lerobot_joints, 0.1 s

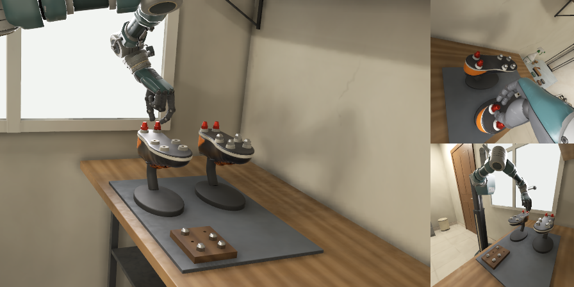R joints 106 28 -122 105 -107 91 -37, 531 -138 221, 0 1 -100, 41 -91 -1, 18, tips 15 30 124, 24 63 125, 7 63 125, -10 40 66, -21 39 59. Torso joints 749. Base. Camera -385 -1273 533, 69 68 -25, 72 -69 10
{"j1.pos": 105.6, "j2.pos": 28.4, "j3.pos": -122.5, "j4.pos": 105.1, "j5.pos": -106.5, "j6.pos": 91.1, "j7.pos": -37.3, "grip.pos": 19, "thumb_x.pos": 14.7, "thumb_y.pos": 30.3, "thumb_z.pos": 124.3, "index_x.pos": 24.0, "index_y.pos": 62.9, "index_z.pos": 125.1, "middle_x.pos": 6.8, "middle_y.pos": 63.4, "middle_z.pos": 125.4, "ring_x.pos": -9.6, "ring_y.pos": 40.1, "ring_z.pos": 66.0, "little_x.pos": -21.1, "little_y.pos": 39.4, "little_z.pos": 59.4, "t1.pos": 749.0, "forward.pos": 0.0, "left.pos": 0.0, "turn_left.pos": 0.0}

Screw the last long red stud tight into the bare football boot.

{"j1.pos": 108.7, "j2.pos": 35.4, "j3.pos": -126.0, "j4.pos": 114.6, "j5.pos": -120.6, "j6.pos": 78.7, "j7.pos": -56.3, "grip.pos": 19, "thumb_x.pos": 14.5, "thumb_y.pos": 30.2, "thumb_z.pos": 124.3, "index_x.pos": 24.0, "index_y.pos": 62.5, "index_z.pos": 125.1, "middle_x.pos": 6.8, "middle_y.pos": 62.9, "middle_z.pos": 125.4, "ring_x.pos": -9.7, "ring_y.pos": 40.1, "ring_z.pos": 65.8, "little_x.pos": -21.3, "little_y.pos": 39.5, "little_z.pos": 59.2, "t1.pos": 749.0, "forward.pos": 0.0, "left.pos": 0.0, "turn_left.pos": 0.0}
